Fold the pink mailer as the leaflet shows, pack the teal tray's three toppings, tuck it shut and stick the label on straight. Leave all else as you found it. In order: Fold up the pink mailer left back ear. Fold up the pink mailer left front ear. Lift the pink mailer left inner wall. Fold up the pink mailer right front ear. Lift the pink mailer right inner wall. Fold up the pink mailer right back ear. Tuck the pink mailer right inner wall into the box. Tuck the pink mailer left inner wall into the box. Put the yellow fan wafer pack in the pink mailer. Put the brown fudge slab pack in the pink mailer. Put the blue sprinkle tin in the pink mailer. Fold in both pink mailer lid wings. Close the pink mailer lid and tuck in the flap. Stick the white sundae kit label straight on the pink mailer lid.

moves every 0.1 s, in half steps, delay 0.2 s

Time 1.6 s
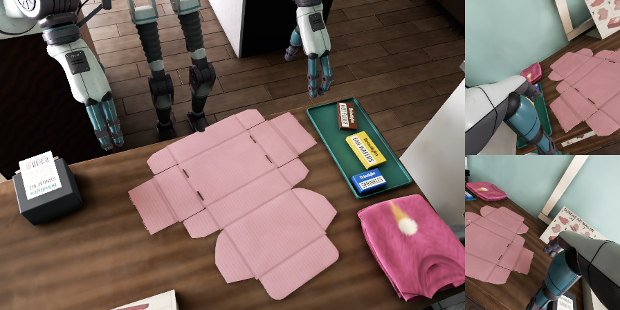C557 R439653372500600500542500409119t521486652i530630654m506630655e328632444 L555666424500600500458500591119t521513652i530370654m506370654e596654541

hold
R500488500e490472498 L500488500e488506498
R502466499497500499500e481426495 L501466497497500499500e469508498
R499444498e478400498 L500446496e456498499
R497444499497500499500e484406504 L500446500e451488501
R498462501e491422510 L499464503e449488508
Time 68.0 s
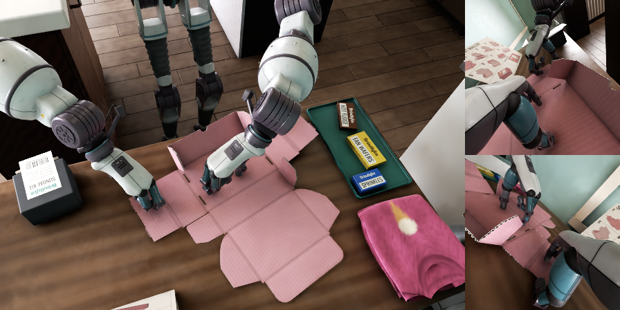C557 R455708349509599491575487436026t525525634i525590635m509554592e336619425 L505703361500600499581500558047t523489653i521396655m509446593e556659480

R508476494472498490500t498504498 L499548503i502503500
R509476496475498493500
R512476497481498495500t498505498
R512478497481498497500t499504498
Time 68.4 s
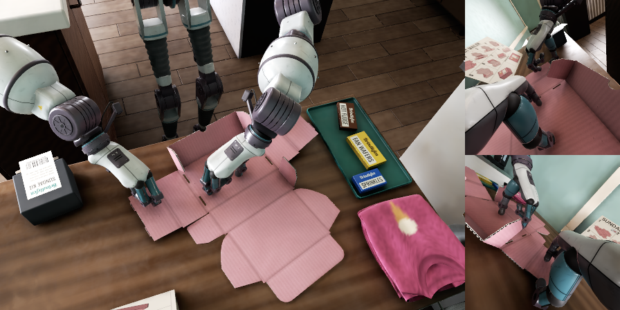C557 R455703349518595476574471440026t523525634i525590635m509554592e332623432 L505703360500600499581500558047t523488653i521396654m509446593e556659480

R514474498482498499500e494514518 Li502503501
R518472501484498502500t500505498
R521466504485498506500t501504498
R524468505488498507500t501505498
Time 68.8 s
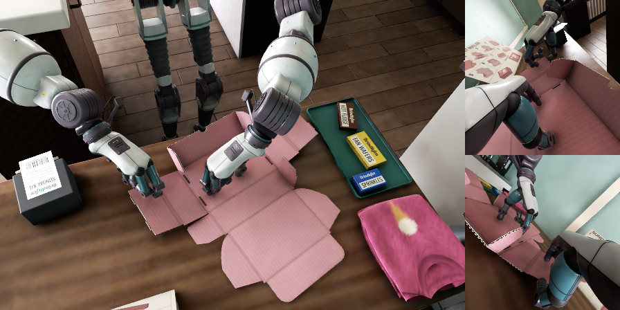C557 R457697350519591463575462445025t522526633i525590635m509554592e330626436 L505703360500600499581500559047t523488653i521396654m509446593e556659480

R526468506490498506500 Li503503501
R530470509
R532472510498500501500t501504499
R532472510t502503500
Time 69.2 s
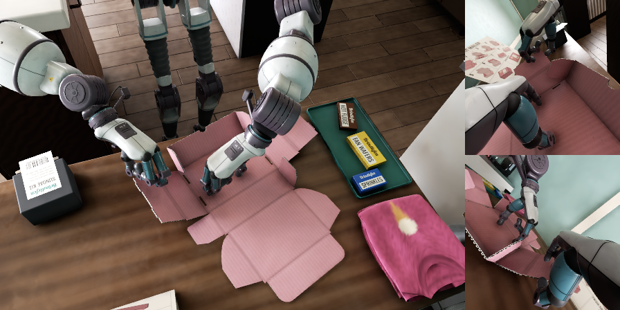C557 R461689353515588456577461450024t523527632i525590635m509554592e331626436 L505703360500600499581500559047t523488653i521396654m509446593e556659480

R536476513501500502500
R544480516504502505500
R549486519508504508500 Lt502490501
R552488522511504511500
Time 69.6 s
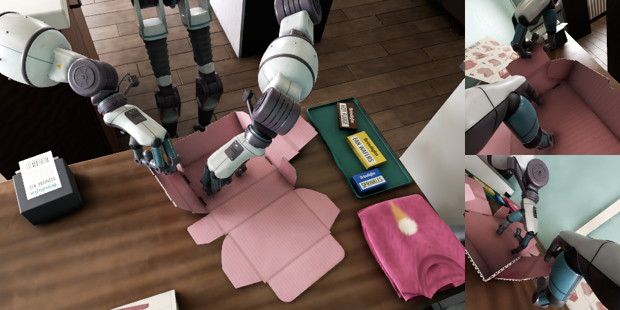C557 R467682357514588456578462450025t524527633i525590635m509554592e333627434 L505703360500600499581500559047t523488653i521396655m509446593e556659480

R552492522511504511500m499500502 Lt502490500
R552500522511504511500
R552508522511504511500
R554512521511504511500e558528472
